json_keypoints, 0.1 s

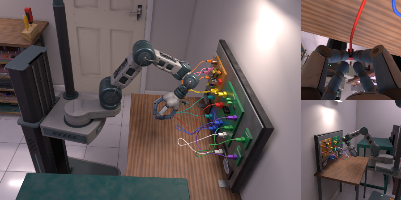R 469 95 163, -51 -19 -84, -17 -93 31, 18, tips 0 -17 155, 16 0 155, 0 20 158, -20 0 158. Base. Camera 527 -918 1068, -9 78 -62, 98 18 9
{"arm": {"points": [530.2, 117.4, 263.6, 471.8, 112.5, 157.1, 465.3, 76.9, 169.1], "thumb": [0.0, -16.9, 155.3], "index": [16.5, 0.0, 154.9], "middle": [0.0, 20.1, 157.6], "ring": [-19.8, 0.0, 157.5]}, "base": [0.0, 0.0, 0.000]}

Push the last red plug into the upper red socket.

{"arm": {"points": [548.8, 121.9, 310.7, 502.4, 112.2, 199.9, 501.7, 89.7, 204.5], "thumb": [0.0, 5.3, 142.7], "index": [-19.5, 0.0, 126.9], "middle": [0.0, 19.6, 157.6], "ring": [-20.2, 0.0, 157.7]}}
